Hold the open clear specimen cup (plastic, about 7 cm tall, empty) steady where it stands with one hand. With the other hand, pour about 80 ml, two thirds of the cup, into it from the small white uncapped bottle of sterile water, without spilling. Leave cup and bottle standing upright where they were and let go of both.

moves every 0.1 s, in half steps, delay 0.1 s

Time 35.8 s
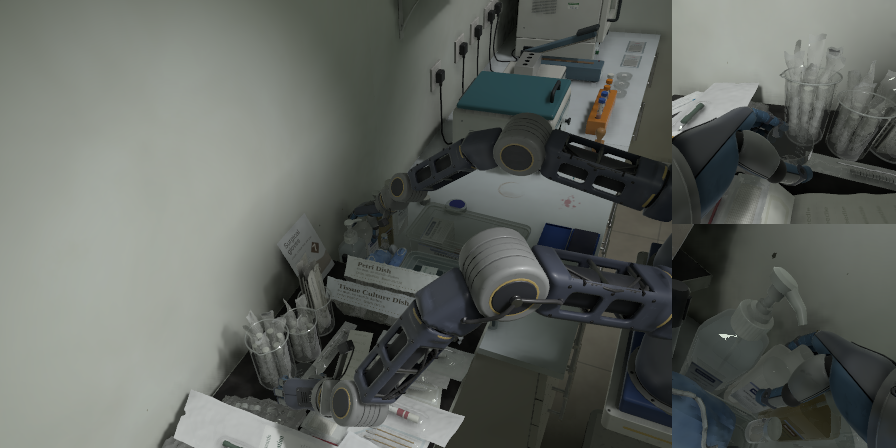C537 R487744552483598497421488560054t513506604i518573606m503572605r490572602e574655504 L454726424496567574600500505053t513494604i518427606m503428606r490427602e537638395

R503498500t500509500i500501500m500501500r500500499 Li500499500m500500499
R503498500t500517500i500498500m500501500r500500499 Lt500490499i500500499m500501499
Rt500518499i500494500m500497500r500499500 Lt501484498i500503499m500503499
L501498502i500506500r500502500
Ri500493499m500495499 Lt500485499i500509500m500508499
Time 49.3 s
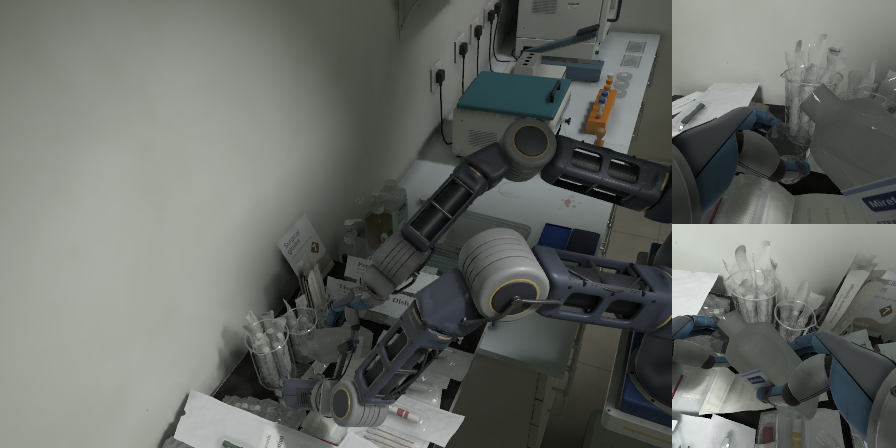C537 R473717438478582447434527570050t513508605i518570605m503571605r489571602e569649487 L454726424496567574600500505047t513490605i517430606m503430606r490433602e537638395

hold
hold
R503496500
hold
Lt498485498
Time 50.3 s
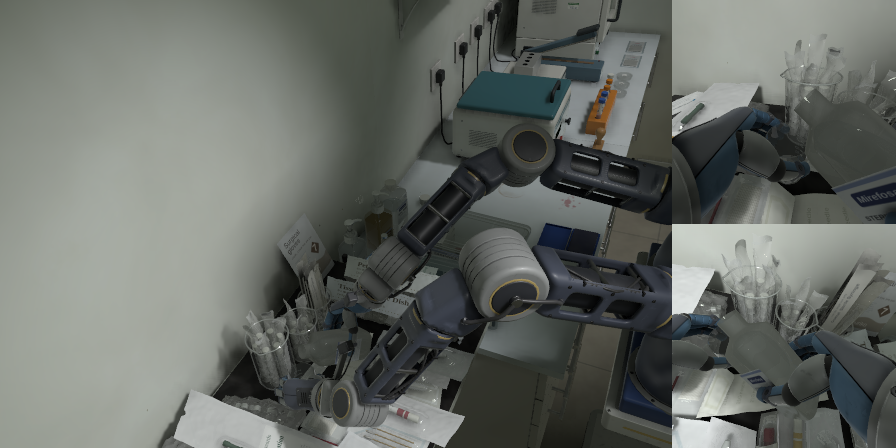C537 R473718437478583449435527571050t513508605i518570605m503570605r489571602e568650485 L454726424496567574600500505047t513490605i517430606m503430606r490433602e537638395

R503500500503500495500
R504502499507500489500
R506500498507498487500
R504496499508498488500
R503494500508500488500
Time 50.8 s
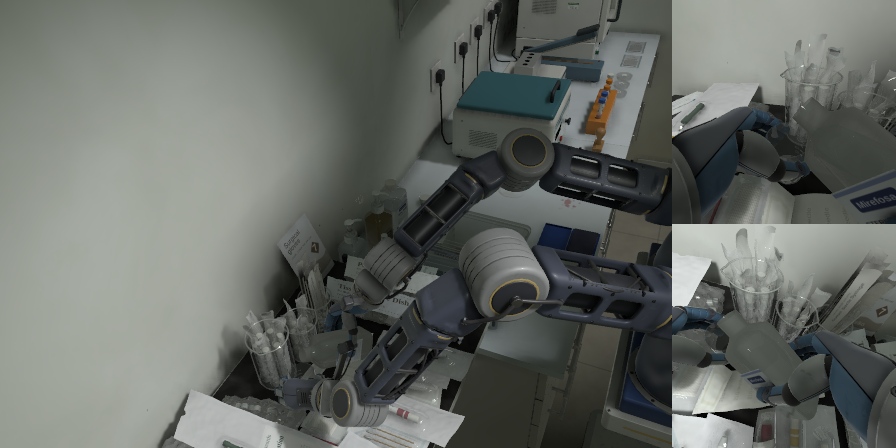C537 R473719437485586452436529572050t513508605i518570605m503570605r489571602e567651483 L454726424496567574600500505047t513490605i517430606m503430606r490433602e537638395

R503494500508500488500
R502494499508500488500
R503494500508500488500
R504494499507500492500
R503494500503500495500
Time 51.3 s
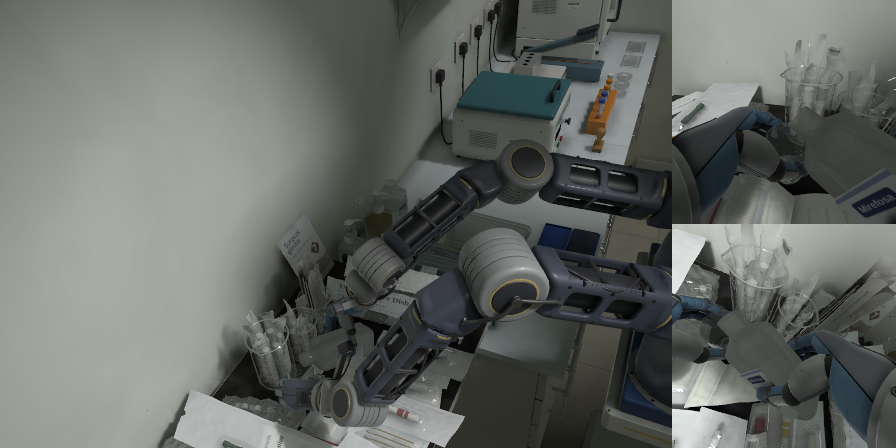C537 R474718438495591459440530574050t513508605i518570605m503570605r489571603e565654476 L454726424496567574600500505047t513490605i517430606m503430606r490433602e537638395

hold
R503494500503500497500
R503494500503500497500
R502494499502500496500
R502494499502500496500
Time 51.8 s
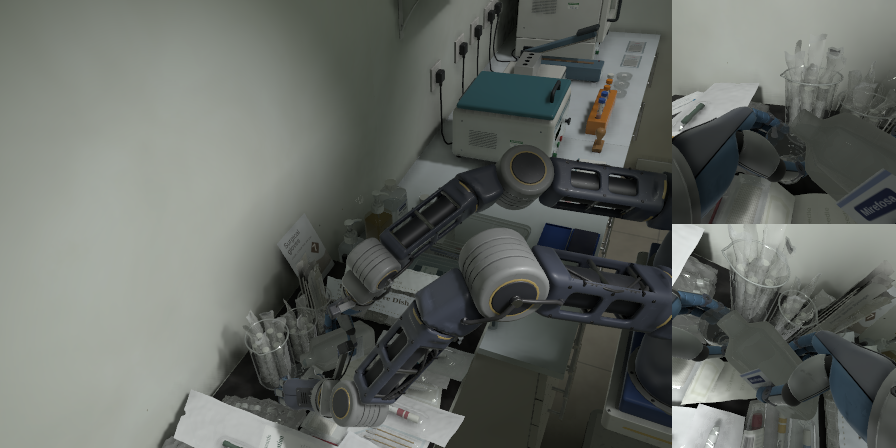C537 R474718438498592462441530575050t514508605i518570605m503570605r489571603e564655474 L454726424496567574600500505047t513490605i517430606m503430606r490433602e537638395

R502494499503500497500
R501496502503500497500
R501496502502500496500
hold
R503494500503500497500 Lt497485498m501506499
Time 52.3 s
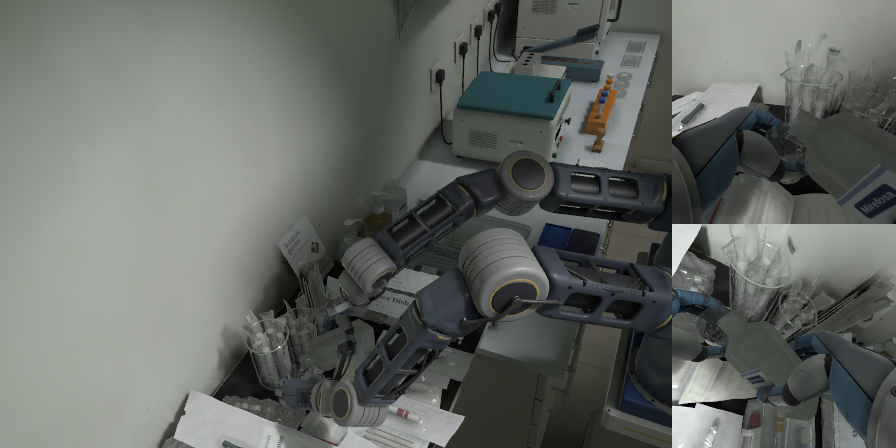C537 R474718438502593464442531575050t514508605i518570605m503570605r489570603e564656470 L454726424496567574600500505047t513490605i517430606m503430606r490433602e537638395

R503494500503500497500
R502494499502500496500
R501494502502500496500
R503494500503500497500
R503494500503500497500
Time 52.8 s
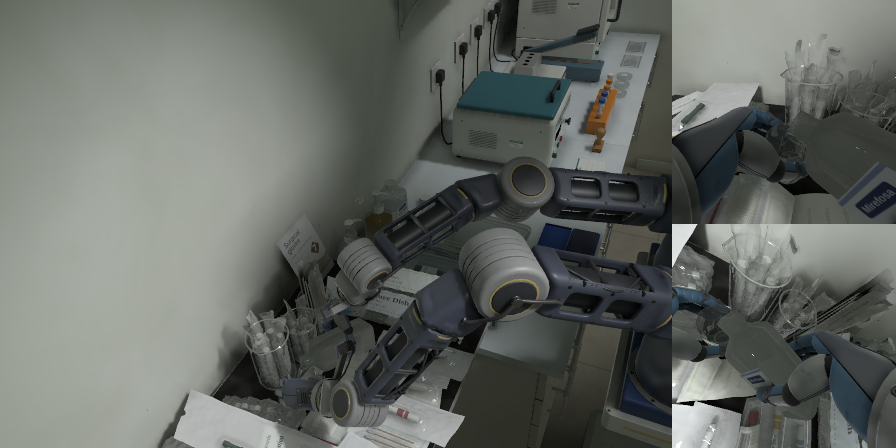C537 R474717438505594465443531576050t514508605i518570605m503570605r489570603e563657468 L454726424496567574600500505047t511490604i517431606m504430606r490433602e537638395

R502494499 Lt500484498
R503494500502500496500
R503494500
R502496499502500499500
R503496500
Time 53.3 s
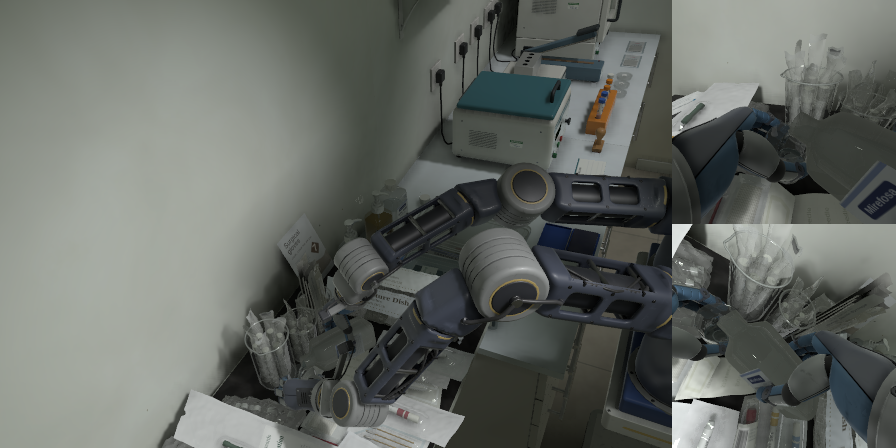C537 R474716438508594468444531577050t514508605i518570605m503570605r489570603e563659464 L454726424496567574600500505047t511490604i517431606m504430606r490433602e537638395

hold
hold
hold
hold
hold
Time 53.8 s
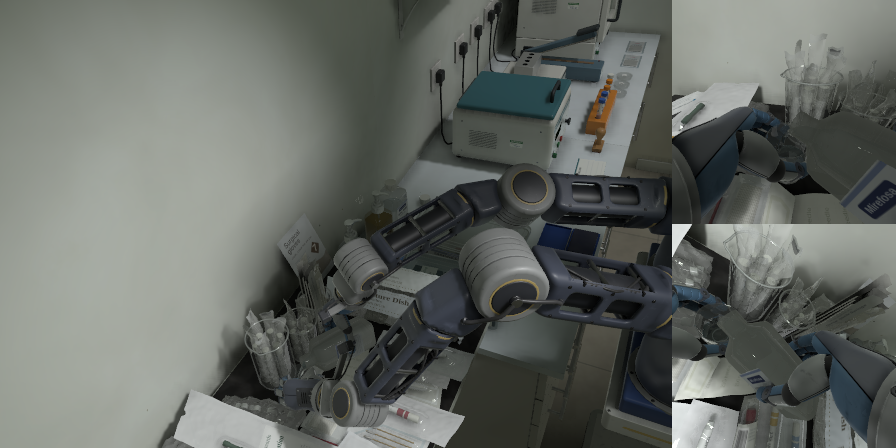C537 R474716438508594468444531577050t514508605i518570605m503570605r489570603e563658465 L454726424496567574600500505047t511490604i517431606m504430606r490433602e537638395

Lt502484498i500507499r500502500
hold
hold
hold
hold
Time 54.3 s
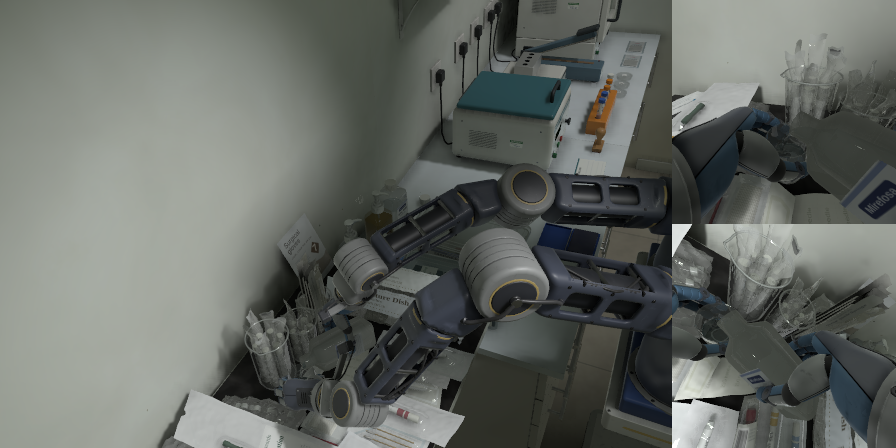C537 R474716438508594468444531577050t514508605i518570605m503570605r489570603e563658465 L454726424496567574600500505047t512490605i518430605m504430606r489433602e537638395

hold
hold
R502494499502502499500
hold
R503496500502500499500
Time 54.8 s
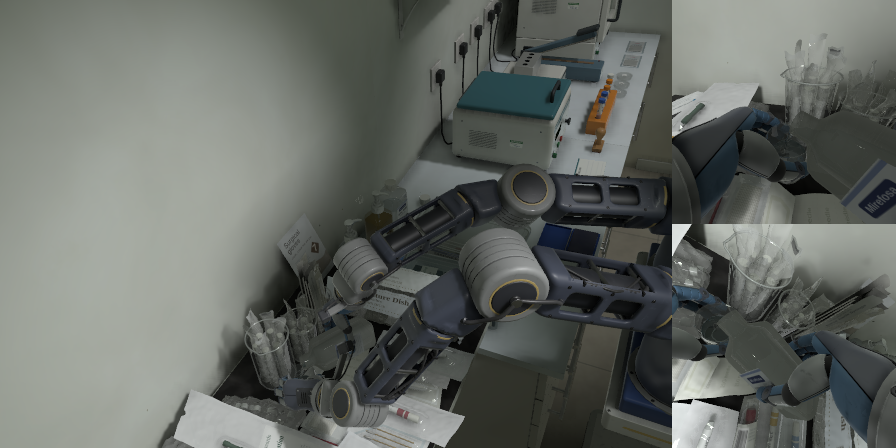C537 R474716438508594468445531577050t514508605i518570605m503570605r489570603e562659464 L454726424496567574600500505047t513490605i518430605m504430606r489433602e537638395

hold
hold
hold
hold
R501498502497500503500
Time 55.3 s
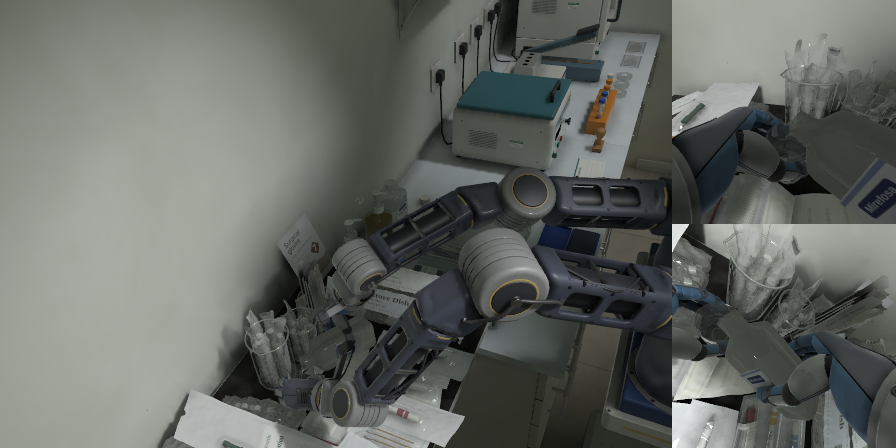C537 R474716438509595469445531578050t514508605i518570605m503570605r489570603e562659463 L454726424496567574600500505047t513490605i518430605m504430606r489433602e537638395

R501502502493500508500
R504506502490500516500
R504508502486500524500
R504508502483500527500
R503506500480500526500
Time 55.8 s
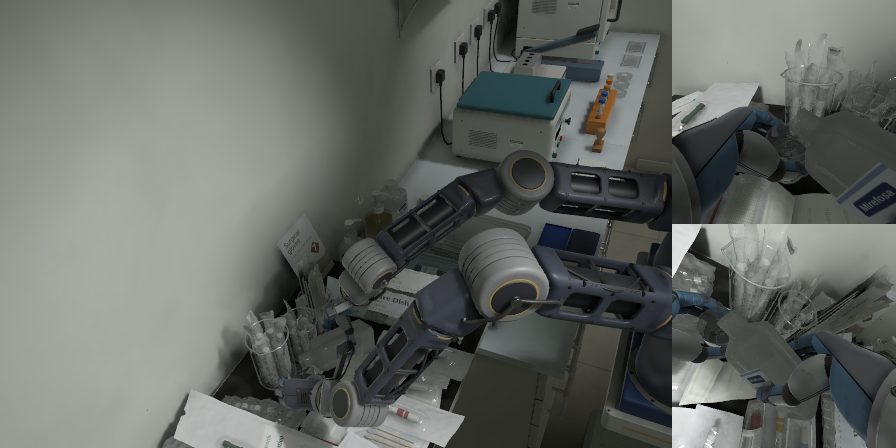C537 R474718438496592461440529575050t514508605i518570605m503570605r489570603e565653476 L454726424496567574600500505047t513490605i518430605m504430606r489433602e537638395

R501498502481500528500
R503492503483500527500
R508484507485496523500
R517482512485492520500
R520480512485490517500
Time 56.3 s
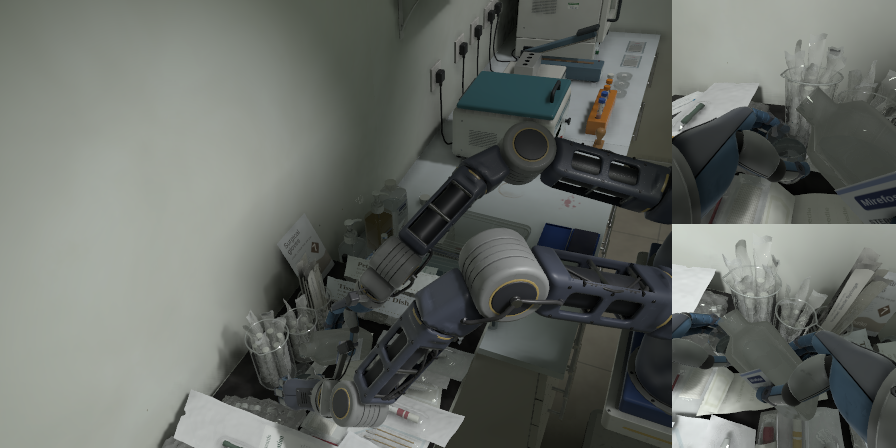C537 R473717438477582447433527570050t514508605i518570605m503570605r489570603e569648487 L454726424496567574600500505047t513490605i518430605m504430606r489433602e537638395

R517482512488492514500
R515484509492494512500
R513490507493494511500 Lt500484498
R508492504
hold
